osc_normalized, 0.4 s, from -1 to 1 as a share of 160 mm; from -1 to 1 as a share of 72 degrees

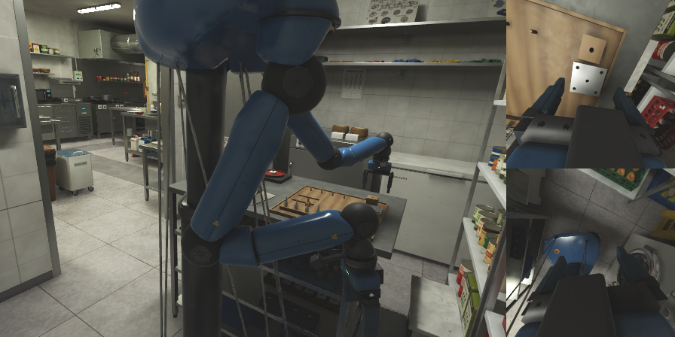R 269 -215 918, 15 0 -99, 8 -100 1, 94. L 580 521 976, 3 4 -100, 90 -43 1, 94. Base. Camera 21 -757 1383, -1 96 -26, 100 2 5

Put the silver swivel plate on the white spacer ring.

[0.000, 0.000, 0.000, 0.000, 0.000, 0.000, -1.00, -0.077, -0.098, -0.331, -0.025, 0.022, -0.028, -0.99, 0.000, 0.000, 0.000]
